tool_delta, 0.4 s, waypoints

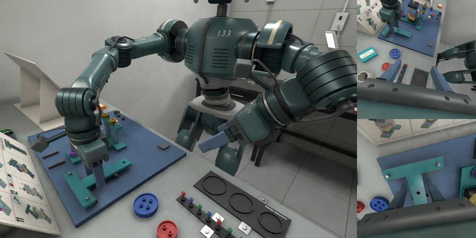R -209 358 354, 0 100 0, -72 0 69, 52. L 84 207 324, -57 71 42, 60 0 80, 76. Base. Camera 1249, 1 46 89, 100 -3 0

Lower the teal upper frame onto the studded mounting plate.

R500500500500500500460 L500500500 B500500500
